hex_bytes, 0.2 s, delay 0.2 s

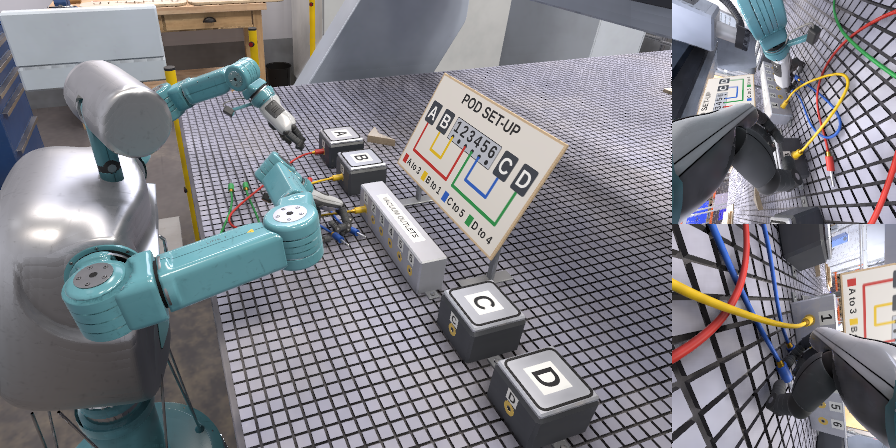R 11 674 931, 30 85 -43, 82 0 58, 14, tips 17 27 106, 17 67 107, 7 44 74. L -99 549 1179, 38 88 30, -62 0 78, 14, tips 17 -27 106, 17 -68 108, 7 -43 74. Base. Camera 677, 1 56 83, 100 -1 0

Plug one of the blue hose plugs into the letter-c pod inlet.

800800800800800800DA1800800800800800800800800800800800800800800800DA7800800800800800800800800800800800800
